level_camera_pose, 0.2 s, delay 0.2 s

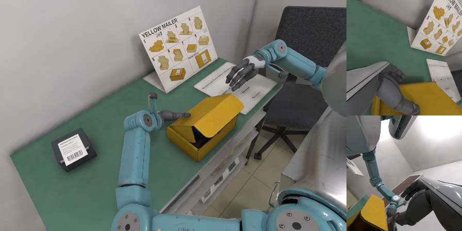R 176 443 546, -70 59 -41, -39 -79 -47, 45, tips 15 16 125, 21 76 125, 4 77 125. L -5 576 539, 89 32 33, 46 -66 -60, 76, tips 16 -1 125, 21 -92 125, 4 -92 125. Base. Camera 1471, -4 73 68, 100 6 0
R544611386430559459461421453045t500500500i500500500m500500500 L499644385589532533546434440076t500500500i500500500m500500500 B500500500

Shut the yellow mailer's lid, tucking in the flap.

R531617362428564472470435430045t500501500m500500501 L499644385589532533546434440075t498499500
